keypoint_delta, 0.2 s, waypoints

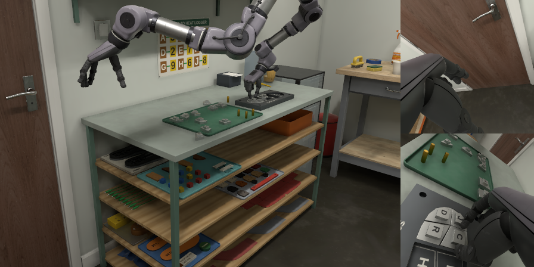R 286 493 1906, -2 100 -4, -82 -4 -56, 15, tips 15 25 124, 22 67 125, 5 44 63, -12 42 56, -28 40 52. L -295 256 1127, 0 100 0, 98 0 -20, 96, tips 15 12 123, 26 -105 124, 5 -106 125, -16 -106 122, -40 -102 103. Base. Camera 1389, 0 35 94, 100 -1 0

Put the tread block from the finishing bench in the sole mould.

R490480501504500500496500496t500501500i500501501m500500502r500500502l500499501 L500500500t500500500 B500500500
